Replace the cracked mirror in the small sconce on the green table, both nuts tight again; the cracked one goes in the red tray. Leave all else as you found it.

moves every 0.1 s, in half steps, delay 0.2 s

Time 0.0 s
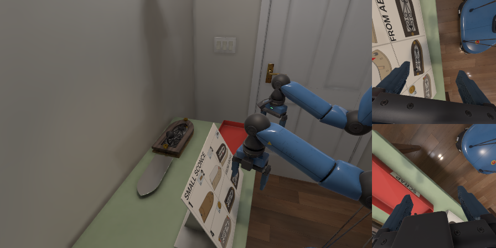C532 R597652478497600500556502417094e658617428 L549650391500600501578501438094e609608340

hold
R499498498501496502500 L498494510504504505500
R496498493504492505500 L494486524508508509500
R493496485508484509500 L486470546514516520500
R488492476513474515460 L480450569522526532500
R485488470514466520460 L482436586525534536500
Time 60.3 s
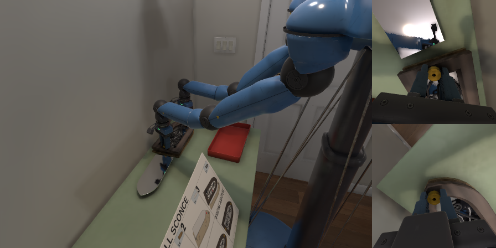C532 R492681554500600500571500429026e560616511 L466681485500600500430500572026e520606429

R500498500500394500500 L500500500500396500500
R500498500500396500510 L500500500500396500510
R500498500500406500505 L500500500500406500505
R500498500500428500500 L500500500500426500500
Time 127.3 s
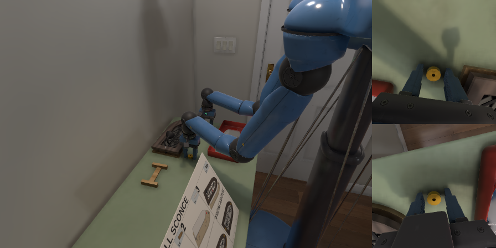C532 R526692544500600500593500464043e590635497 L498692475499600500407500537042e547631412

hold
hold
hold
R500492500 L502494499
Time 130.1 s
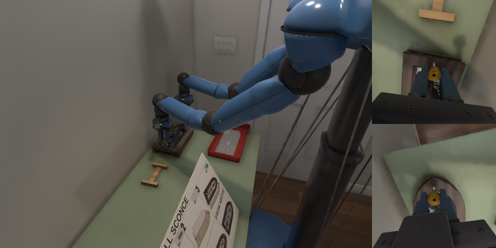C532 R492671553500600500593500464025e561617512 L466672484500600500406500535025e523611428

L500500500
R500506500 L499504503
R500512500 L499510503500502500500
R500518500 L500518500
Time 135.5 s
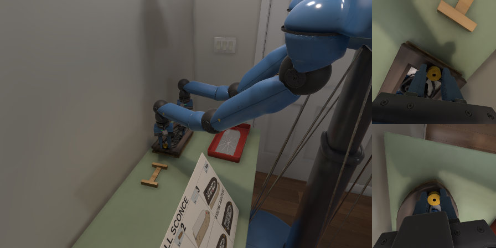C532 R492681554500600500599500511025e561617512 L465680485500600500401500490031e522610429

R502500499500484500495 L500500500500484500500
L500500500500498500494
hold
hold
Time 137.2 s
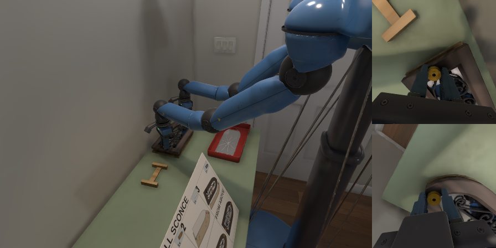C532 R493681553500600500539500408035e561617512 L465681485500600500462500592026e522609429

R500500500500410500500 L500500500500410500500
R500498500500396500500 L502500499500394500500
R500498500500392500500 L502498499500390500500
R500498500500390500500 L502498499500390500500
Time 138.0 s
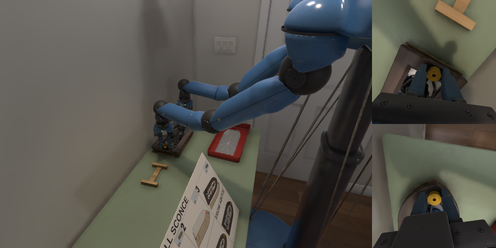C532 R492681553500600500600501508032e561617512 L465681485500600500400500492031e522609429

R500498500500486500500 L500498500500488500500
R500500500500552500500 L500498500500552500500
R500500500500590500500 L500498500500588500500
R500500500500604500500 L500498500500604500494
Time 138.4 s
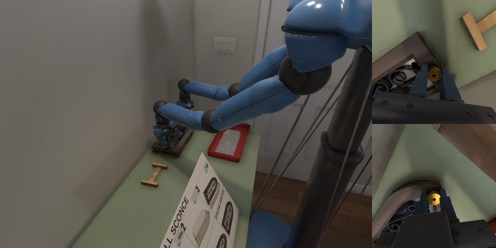C532 R492681553500600500593500538025e561617512 L465681485500600500407500463026e522609429

R500500500500608500500 L500498500500610500500
R500500500500610500500 L500498500500610500500
R500500500500610500500 L500498500500610500500
R500500500498608501510 L500498500500608500510
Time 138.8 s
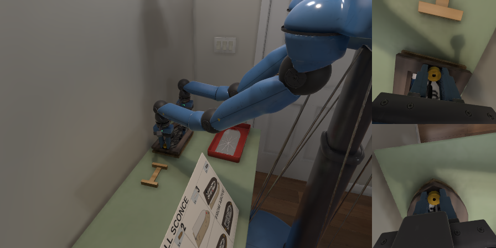C532 R492681553500600500592500461025e561617512 L465681485500600500408500539026e522609429

R500500500498598501507 L500498500500598500505
R500500500500576500500 L500498500500576500500
R500500500500516500500 L502498499500516500500
R500500500500452500500 L502500499500452500500
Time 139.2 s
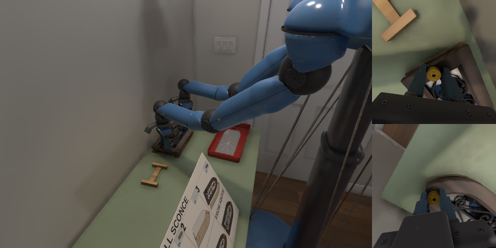C532 R492681553500600500540500408030e561617512 L465681485500600500461500592036e522609429

R502500499500416500500 L502500499500416500500
R502498499500400500500 L500500500500400500500
R500498500500396500500 L500500500500396500500
R500500500500396500500 L500500500500396500500
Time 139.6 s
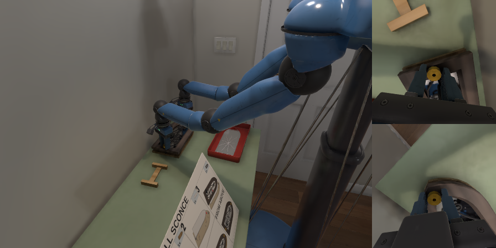C532 R492681553500600500571500429032e561617512 L465681485500600500429500571031e522609429

R500500500500394500500 L500498500500394500500
R500498500500396500489 L502498499500396500490
R500498500500406500500 L502500499500406500500
R502500499500422500500 L500500500500422500500
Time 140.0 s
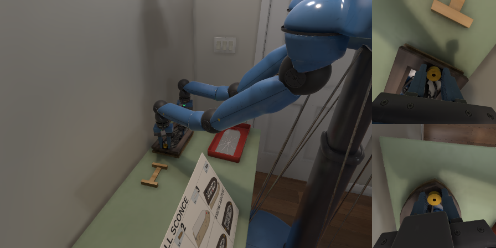C532 R492681553500600500600500492032e561617512 L465681485500600500400500509031e522609429

R502500499500454500500 L500500500500454500500
hold
L500500500500498500495
hold
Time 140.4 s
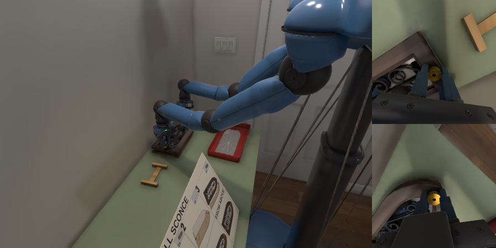C532 R492681553500600500588500547025e561617512 L465681485500600500411500454025e522609429

R500500500500500500496
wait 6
R500500500500534500500 L502500499500534500500
R501500502500568500500 L502500499500568500500
R501500502500588500500 L502500499500588500500
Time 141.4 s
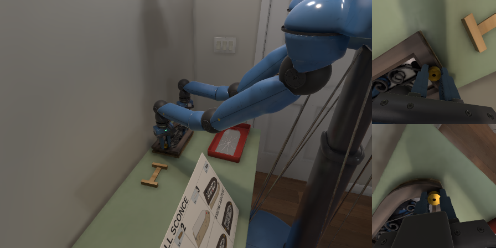C532 R492681553500600500588500547025e561617512 L465681485500600500411500453024e522609429

R501500502500600500500 L502500499500600500500
R501500502500604500500 L501500497500604500500
R501500502500604500500 L499500498500604500500
R501500502500606500500 L499500498500604500500
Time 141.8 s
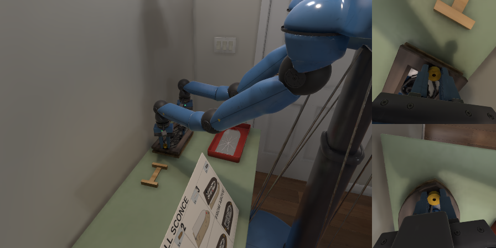C532 R492681553500600500599500486025e561617512 L465681485500600500401500515024e522610429

R501500502500604500510 L499500498500602500510
R501500502500594500507 L499500498498594501507
R501498502500572500500 L499500498498574501500
R500498500500510500500 L502500499500512500500
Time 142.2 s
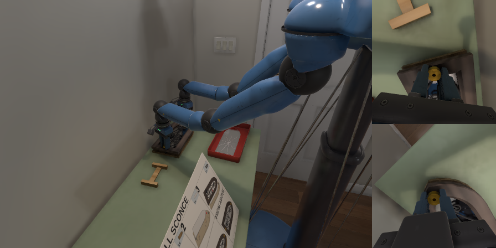C532 R492681553500600500559500419025e561617512 L465681485500600501441500581024e522609429

R499500498500448500500 L500500500500448500500
R499500498500410500500 L500500500500410500500
R500498500500396500500 L500498500500394500500
R500498500500392500500 L502498499500392500500
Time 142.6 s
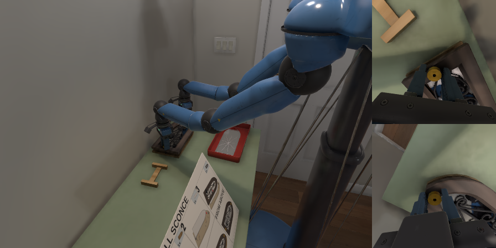C532 R492681553500600500550500413032e561617512 L465681485500600500451500587031e522609429

R502500499500390500500 L500498500500390500500
R502500499500390500500 L500500500500390500500
R500500500500392500489 L500500500500392500489
R500498500500402500500 L502500499500402500500
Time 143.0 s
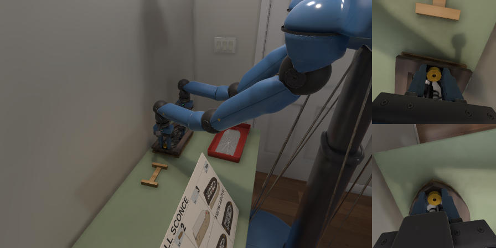C532 R492681553500600500597500477032e561617512 L465681485500600500403500524031e522609429

R500498500500422500500 L500498500500424500500
R500500500500486500500 L500500500500486500500
R500500500500552500500 L500500500500550500500
R500500500500590500500 L500500500500590500500
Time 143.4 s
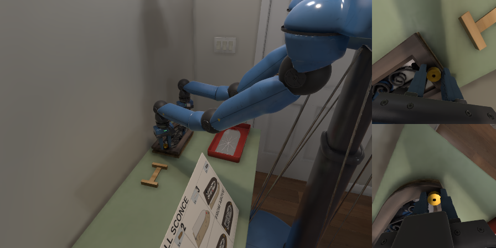C532 R492681553500600500588500547026e561617512 L465681485500600500411500454031e522609429

R500500500500604500496 L500500500500606500500
R500500500500610500500 L500500500500610500496
R500500500500610500500 L500500500500610500500
R500500500500610500500 L500500500500610500500
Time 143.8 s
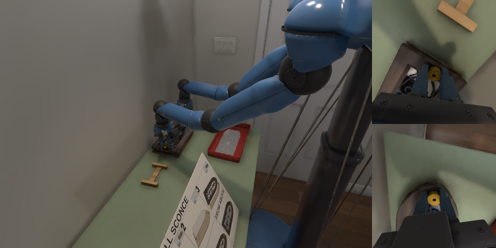C532 R492681553500600500600500492025e561617512 L465681485500600500400500509024e521609429

R500500500500608500510 L502500499500608500510
R500500500500598500507 L502500499500598500507
R500500500500576500500 L500500500500576500500
R500498500500516500500 L500498500500516500500
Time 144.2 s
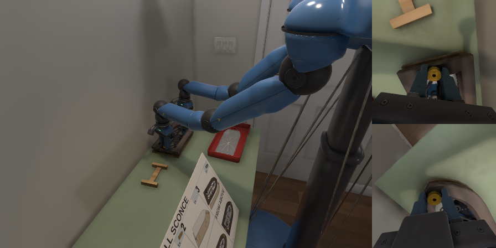C532 R492681553500600500561500421035e561617512 L465681485500600500440500580034e522609429

R502498499500452500500 L500498500500452500500
R502500499500414500500 L500500500500414500500
R500500500500400500500 L500500500500400500500
R500500500500398500500 L500498500500396500500
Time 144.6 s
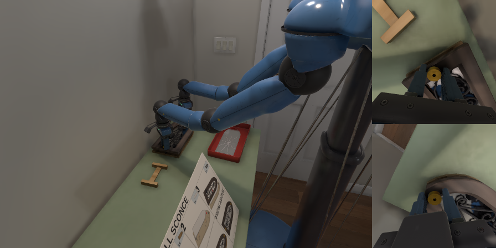C532 R492681553500600500549500413035e561617512 L465681485500600500452500588031e522609429

R500498500500396500500 L500498500500396500500
R500498500500394500500 L502500499500396500500
R500498500500398500489 L502500499500398500489
R502500499500408500500 L500500500500406500500
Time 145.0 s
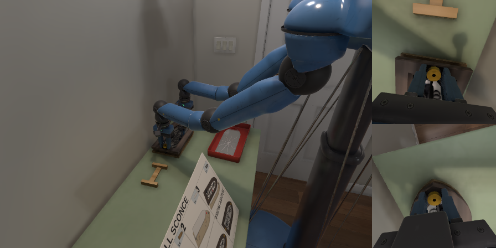C532 R492681553500600500596500472032e561617512 L465681485500600500404500528031e521609429

R500500500500422500500 L500498500500422500500
R502500499500454500500 L500498500500454500500
R502500499500484500495 L500498500500484500500
hold
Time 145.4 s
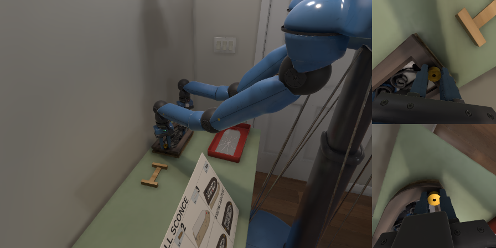C532 R492681553500600500591500540025e561617512 L465681485500600500408500460026e522609429

L500498500500500500494
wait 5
L502496499
hold
hold
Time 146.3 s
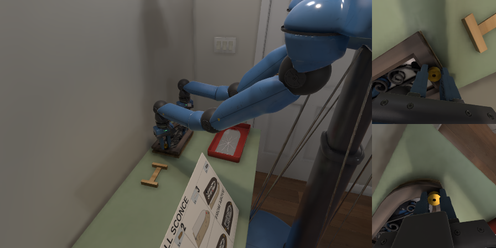C532 R492681553500600500588500547025e561617512 L465681485500600500411500454026e521609429

R502500499500534500500 L500496500500534500500
R502500499500568500500 L500496500500568500500
R502500499500588500500 L500496500500588500500
R502500499500600500500 L500496500500600500500
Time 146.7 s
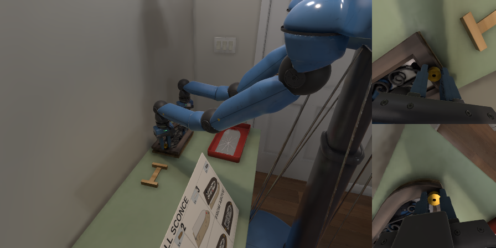C532 R492681553500600500593500537025e561617512 L465681485500600500407500463026e522609429

R500500500500604500500 L500496500500604500500
R500500500500604500500 L502496499500604500500
R500500500500604500500 L502496499500604500500
R500500500500602500510 L500496500500604500510
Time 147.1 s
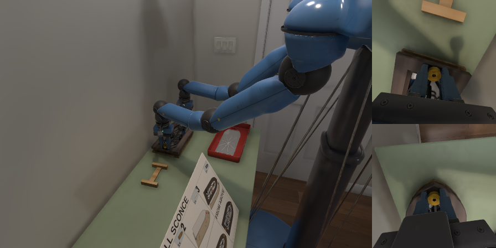C532 R492681553500600500594500466025e561617512 L465681485500600500406500534026e522609429

R500500500500594500507 L500496500500594500505
R500500500500574500500 L500496500500572500500
R500500500500512500500 L500496500500512500500
R500500500500448500500 L500496500500448500500
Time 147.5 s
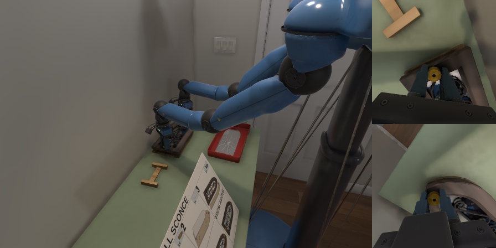C532 R493681553500600500545500411025e561617512 L466681485500600500456500590026e522609429

R500500500500410500500 L502500499500410500500
R500500500500394500500 L502502499500394500500
R500500500500390500500 L502502499500390500500
R500498500500390500500 L501500497500390500500
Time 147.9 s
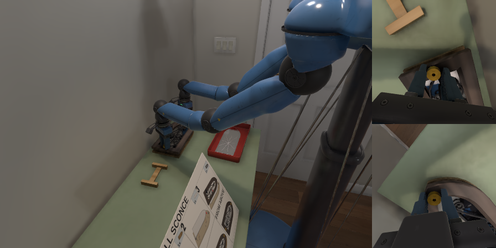C532 R493681553500600500565500424032e561617512 L465681485500600500435500576031e522609429

R500498500500392500500 L500498500500392500500
R500498500500392500489 L500500500500392500490
R500500500500402500500 L500500500500402500500
R500500500500424500500 L500498500502424499500
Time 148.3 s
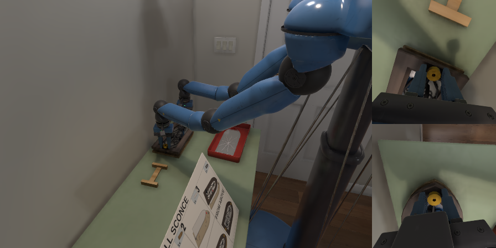C532 R492681553500600500600500497032e561617512 L465681485500600500400500503031e522609429

R500500500500486500500 L500498500500486500500
R502500499500550500494 L500498500500552500500
R502500499500588500500 L500498500500590500494
R500500500500604500500 L500498500500604500500
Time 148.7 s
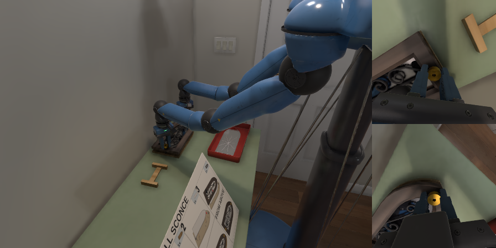C532 R492681553500600500590500543026e561617512 L466681485500600500410500457026e522609429

R500500500500610500500 L500498500500608500500
R500500500500610500500 L500498500500610500500
R500500500500610500500 L500498500500610500500
R500500500500608500510 L500498500500608500510
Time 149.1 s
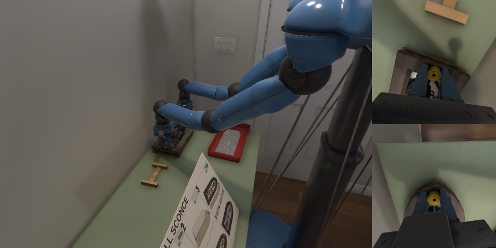C532 R492681553500600500596500471026e561617512 L466681485500600500404500530026e522609429

R500500500500598500505 L500498500500598500505
R500500500501576502500 L500498500500576500500
R500500500500516500500 L500498500500514500500
R500500500500452500500 L502500499500452500500
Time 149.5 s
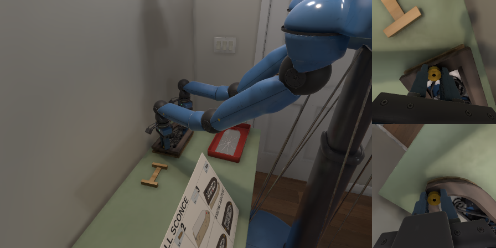C532 R493681553500600500546500411035e561617512 L466681485500600500455500589027e522609429

R500498500500414500500 L502500499500416500500
R502498499500400500500 L502500499500400500500
R500498500500396500500 L500500500500396500500
R500500500500396500500 L500500500500396500500
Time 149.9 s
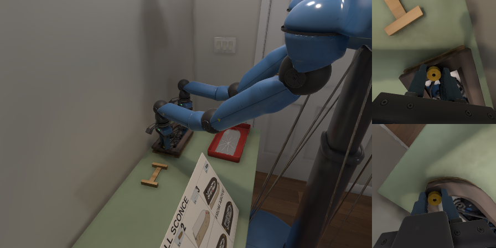C532 R492681553500600500564500423031e561617512 L465681485500600500437500577031e522609429

R500500500500396500500 L500498500500394500500
R502500499500396500490 L502498499500396500490
R502498499500406500500 L502500499500406500500
R500498500500422500500 L500500500500422500500
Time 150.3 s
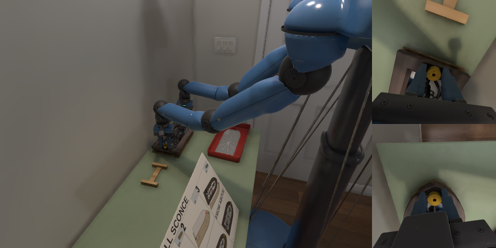C532 R492681553500600500600500491031e561617512 L465681485500600500400500509031e522609429

R500500500500454500500 L500500500500454500500
R500500500500484500500
R500500500500498500495
L500498500500500500494
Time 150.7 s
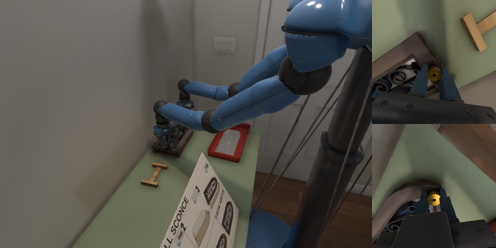C532 R492681553500600500590500544025e561617512 L466681485500600500410500456026e522609429

hold
hold
R500498500500534500500 L500498500500534500500
R500498500500568500500 L500498500500570500500
R500498500500588500500 L500498500500590500500
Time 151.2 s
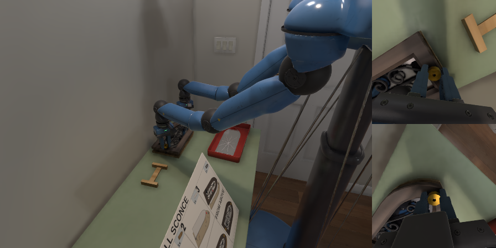C532 R492681553500600500590500544025e561617512 L466681485500600500410500456025e522609429

R500498500500600500500 L500500500500598500500
R500498500500604500500 L500500500500602500500
R500498500500604500500 L499500498500604500500
R500498500500604500500 L499500498500604500500
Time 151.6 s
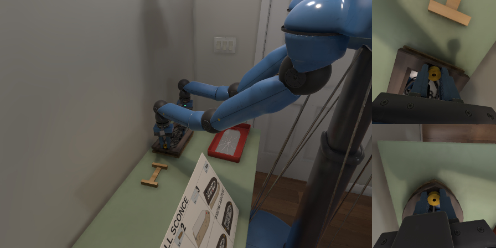C532 R493681553500600500597500476025e561617512 L466681485500600500403500524024e522609429

R500498500500602500510 L499500498500602500510
R500498500500594500507 L500500500500594500507
R500498500500574500500 L500500500500574500500
R500498500500512500500 L500500500500512500500
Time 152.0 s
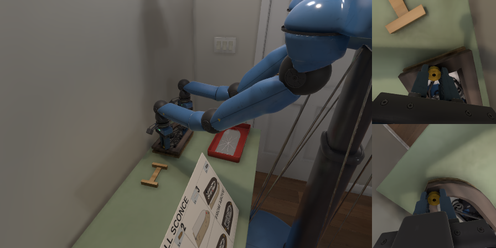C532 R493681553500600500552500415025e561617512 L466681485500600500448500586024e522609429

R500500500500448500500 L499500498500448500500
R500500500500410500500 L500498500500410500500
R502500499500394500500 L502498499500394500500
R502500499500390500500 L502498499500392500500
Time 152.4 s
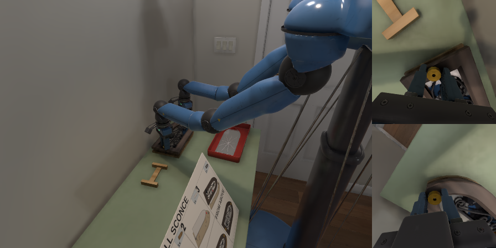C532 R492681553500600500550500413032e561617512 L465681485500600500451500587031e522609429

R502500499500392500500 L502500499500392500500
R500500500500392500500 L500500500500390500500
R500500500500392500489 L500500500500392500489
R500498500500402500500 L500500500502402499500
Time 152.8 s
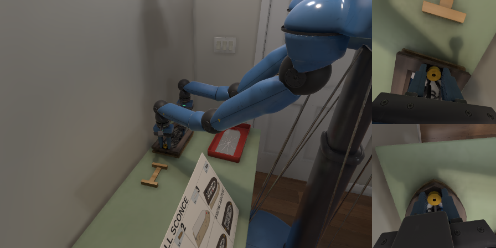C532 R493681553500600500599500487032e561617512 L466681485500600500401500513031e522610429

R500498500500424500500 L500500500502422499500
R500498500500486500500 L500498500500486500500
R500498500500550500500 L502498499500552500500
R500498500500588500494 L500498500500590500500
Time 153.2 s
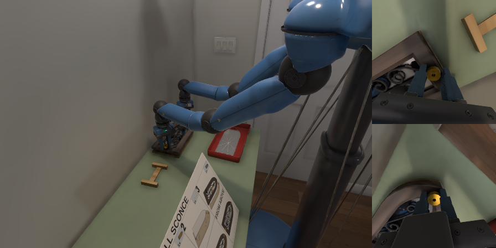C532 R492681553500600500588500547026e561617512 L465681485500600500412500453026e522610429

R500498500500606500500 L500498500500604500500
R500498500500610500500 L500498500500608500500
R500498500500608500500 L500498500500610500500
R500498500500608500500 L500498500501610502500
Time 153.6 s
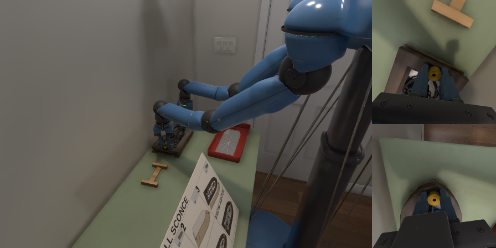C532 R493681553500600500598500481026e561617512 L465681485500600500402500519024e522609429

R500498500500608500510 L500498500501608502510
R500498500500600500506 L500498500500598500507
R500498500500578500500 L500498500500578500500
R498498501500516500500 L500498500501516502500
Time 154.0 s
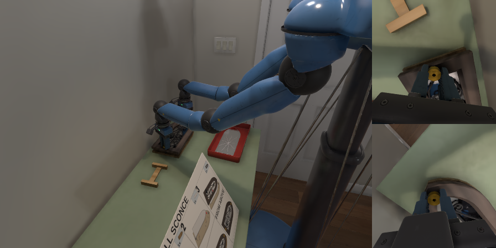C532 R493681553500600500554500416026e561618512 L465681485500600500447500585024e522609429

R500500500500452500500 L502500499500452500500
R502500499500414500500 L502500499500414500500
R502500499500400500500 L500500500500400500500
R502500499500396500500 L502500499500396500500
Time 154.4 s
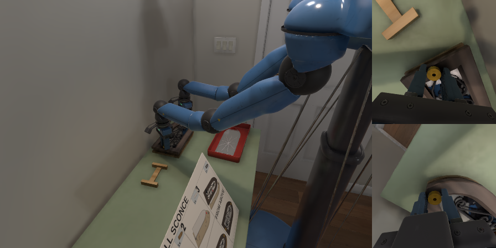C532 R492681553500600500556500417032e561617512 L465681485500600500444500583031e522609429

R500500500500396500500 L502500499500396500500
R500500500499396498500 L500500500500396500500
R500498500500398500489 L500500500500398500489
R500498500500406500500 L500500500500406500500
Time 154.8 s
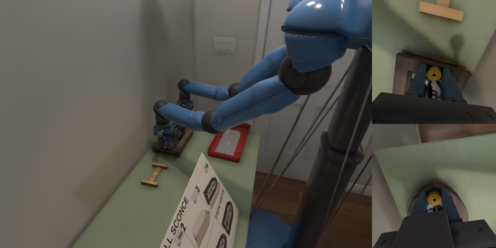C532 R492681553500600500598500481032e561617512 L466681485500600500402500519031e522610429

R502500499500420500500 L502500499500420500500
R502500499500454500500 L500498500500454500500
R502500499500484500500 L500498500500484500500
R502500499500498500494 L500498500500498500494
